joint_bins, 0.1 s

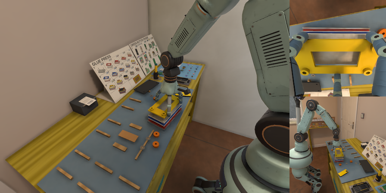R joints 23 15 121 6 36 -79, 352 -157 107, 0 0 -100, 63 78 0, 130, tips 0 -73 148, 62 34 148, -66 37 147. Torso joints 243. Base. Camera 160 396 575, 43 -70 -58, -87 -49 -5

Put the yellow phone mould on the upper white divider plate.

128 129 128 128 127 128 207 128 128 128 128 128 128 128 128 128 128 128 128 128
